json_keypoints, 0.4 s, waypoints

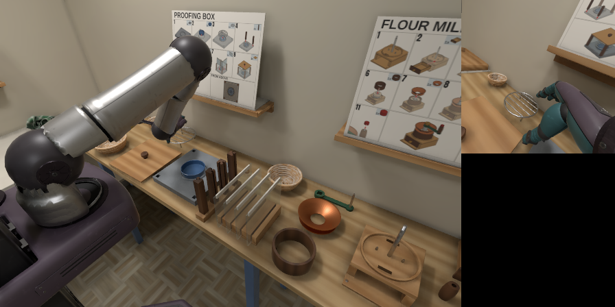R 567 302 156, 26 46 -85, 85 31 42, 87, tips 15 -6 124, 20 92 128, 4 99 125, -12 100 121, -28 100 105. Base. Camera -16 -493 702, 63 51 -59, 60 -80 -6
{"arm": {"points": [535.9, 246.6, 258.4, 521.2, 285.0, 133.7, 612.0, 318.2, 178.8], "thumb": [14.9, -6.0, 124.3], "index": [20.2, 91.8, 127.9], "middle": [4.2, 99.4, 125.3], "ring": [-12.4, 100.1, 121.4], "little": [-27.5, 99.5, 104.9]}, "base": [0.0, 0.0, 0.000]}

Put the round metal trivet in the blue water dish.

{"arm": {"points": [620.6, 395.0, 189.3, 593.6, 412.9, 61.9, 698.5, 410.1, 84.5], "thumb": [15.0, -6.4, 123.9], "index": [20.4, 96.0, 125.9], "middle": [4.2, 99.6, 125.2], "little": [-27.5, 99.7, 104.9]}, "base": [0.0, -0.1, 0.000]}
